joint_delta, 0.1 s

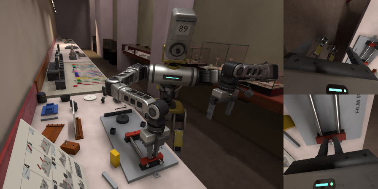R joints 88 19 -88 71 -93 90 -163, 532 -88 891, 0 0 -100, -58 82 0, 19. L joints 120 51 -101 113 -68 95 -89, 381 199 1031, 0 0 -100, 50 -87 0, 110. Torso joints 356. Base. Camera 1021 -115 1354, -92 -7 -38, -10 99 7

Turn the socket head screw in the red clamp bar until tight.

R501500500500500500478500 B500500500
